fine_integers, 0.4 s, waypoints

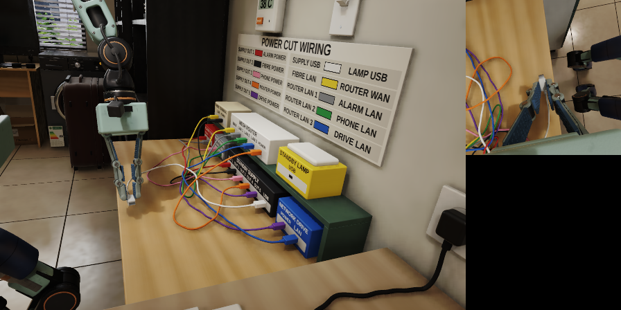R 339 -21 799, 4 -32 -95, -99 -12 0, 15. Camera 307 -653 1129, 36 86 -36, 93 -36 8
33877,-2086,79892,21686,-19308,3612,1486

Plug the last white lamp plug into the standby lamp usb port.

34650,-2366,88241,24463,-16186,4077,0
